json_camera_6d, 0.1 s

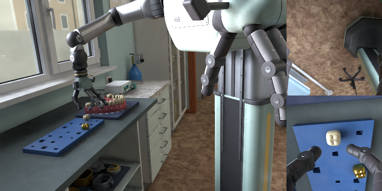R -275 53 1169, 7 97 25, 94 2 -34, 36, tips 0 -28 145, 23 103 129, 0 25 146, -23 102 129. L 138 0 334, 7 97 24, -43 -19 88, 126, tips 0 76 145, 23 -74 147, 0 -74 147, -23 -74 147. Base. Camera 403, -7 -97 -24
{"right": {"position": [-0.275, 0.053, 1.169], "rotation": [0.339, -0.256, 0.906, 0.938, 0.022, -0.345], "gripper": 0.036, "thumb": [0.000, -0.028, 0.145], "index": [0.023, 0.103, 0.129], "middle": [0.000, 0.025, 0.146], "ring": [-0.023, 0.102, 0.129]}, "left": {"position": [0.138, 0.000, 0.334], "rotation": [-0.898, 0.171, -0.405, -0.433, -0.190, 0.881], "gripper": 0.126, "thumb": [0.000, 0.076, 0.145], "index": [0.023, -0.074, 0.147], "middle": [0.000, -0.074, 0.147], "ring": [-0.023, -0.074, 0.147]}, "base": [0.000, 0.000, 0.000]}

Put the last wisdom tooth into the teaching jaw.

{"right": {"position": [-0.275, 0.066, 1.173], "rotation": [0.347, -0.246, 0.905, 0.936, 0.030, -0.351], "gripper": 0.031, "thumb": [0.000, -0.028, 0.146], "index": [0.023, 0.103, 0.130], "middle": [0.000, 0.024, 0.146], "ring": [-0.023, 0.103, 0.129]}, "left": {"position": [0.138, 0.000, 0.334], "rotation": [-0.898, 0.170, -0.405, -0.433, -0.191, 0.881], "gripper": 0.126, "thumb": [0.000, 0.076, 0.145], "index": [0.023, -0.074, 0.147], "middle": [0.000, -0.074, 0.147], "ring": [-0.023, -0.074, 0.147]}, "base": [0.000, 0.000, 0.000]}
